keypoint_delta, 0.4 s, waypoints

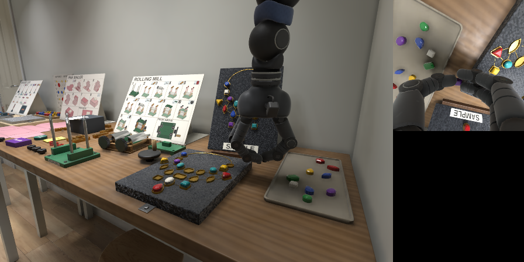R 149 181 465, 2 99 10, -99 0 15, 3, tips 0 -15 158, 15 6 158, -15 15 161. Base. Camera 228, 0 23 97, 100 1 0

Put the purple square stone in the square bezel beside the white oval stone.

R411501478505499483525499502t500505497i500500500m500492496 B500500499
